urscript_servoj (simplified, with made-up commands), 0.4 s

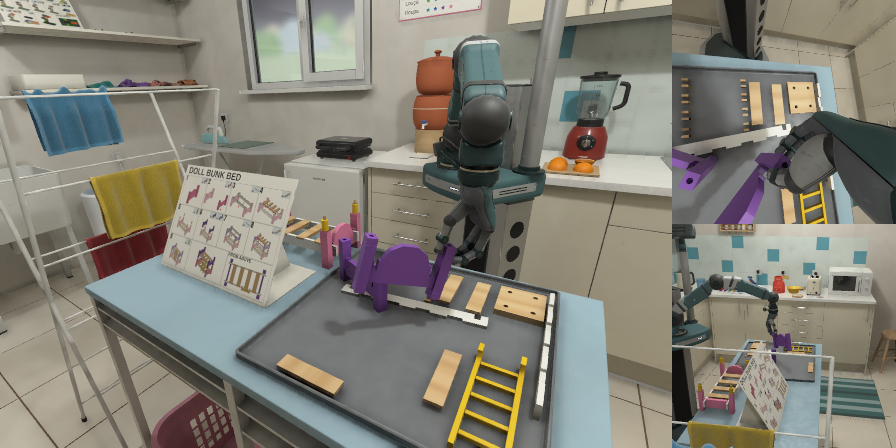R joints -53 46 67 67 -116, 461 465 168, 59 -12 -80, -78 16 -60, 19, tips 16 29 124, 21 63 125, 5 63 125. Torso joints 637. Base. Camera 850 930 462, -32 -87 -37, -93 36 -4
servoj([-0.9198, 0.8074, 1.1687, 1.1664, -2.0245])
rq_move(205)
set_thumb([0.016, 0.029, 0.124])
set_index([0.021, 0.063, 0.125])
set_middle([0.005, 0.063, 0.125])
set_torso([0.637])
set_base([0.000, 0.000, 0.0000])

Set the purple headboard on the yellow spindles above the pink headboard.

servoj([-0.9118, 0.8465, 1.0696, 1.2274, -1.7515])
rq_move(244)
set_thumb([0.016, 0.041, 0.121])
set_index([0.020, 0.055, 0.122])
set_middle([0.005, 0.058, 0.123])
set_base([0.000, 0.000, -0.0001])
